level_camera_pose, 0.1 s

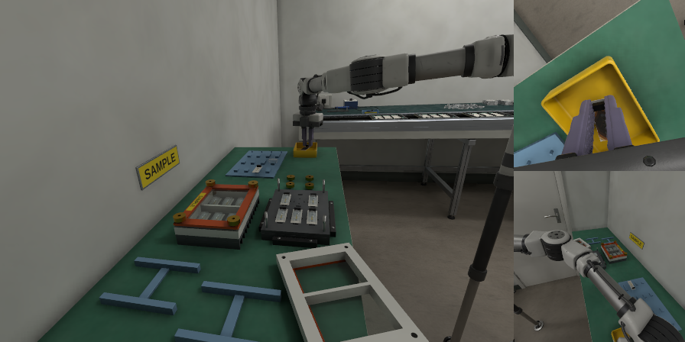R 190 309 1080, 0 100 0, 85 0 -53, 14. Base. Camera 346, -2 36 93, 100 6 0
R547577520500600500585500447014 B500500500

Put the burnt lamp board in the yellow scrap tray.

R547581520500600500585500447000
